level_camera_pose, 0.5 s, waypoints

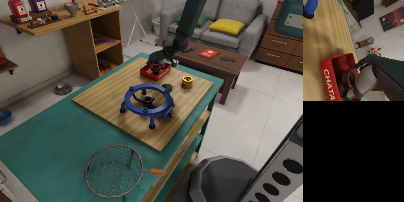R 35 551 954, 2 91 41, -97 -8 22, 46, tips 16 5 125, 16 88 126, 6 45 69. Camera 605, 1 65 76, 100 -2 0
R509638489502591541403492522046t500500500i500500500m500500500

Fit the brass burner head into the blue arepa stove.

R509633489502591541403492522048t500498500i500503500m500499505
